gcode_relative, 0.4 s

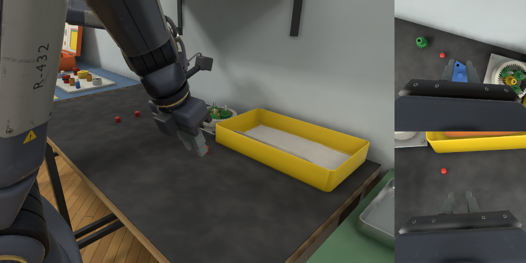R 417 -150 880, 43 0 -91, 0 -100 0, 27. L 657 163 901, 47 5 -88, 12 -99 1, 27. Base. Camera 60 -515 1144, 64 65 -41, 71 -71 -1

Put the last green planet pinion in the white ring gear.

T2 G91 G1 X24.5 Y65.8 Z-4.4 A0.0 B-0.9 C-0.6 S26.8
